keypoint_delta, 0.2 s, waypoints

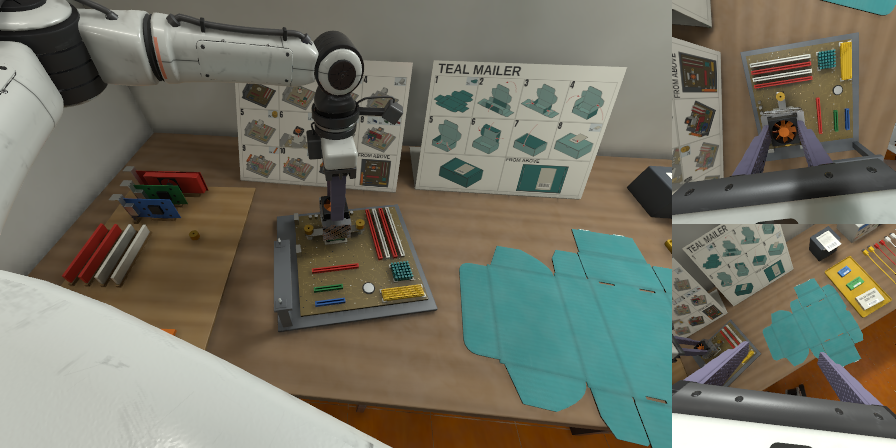R 320 139 110, 14 91 40, 71 19 -68, 128. L -1 409 394, 0 100 0, 13 0 -99, 49. Base. Camera 528, 0 77 64, 100 0 0

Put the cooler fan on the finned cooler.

R500500499 L500497500502500485498500515 B500500500
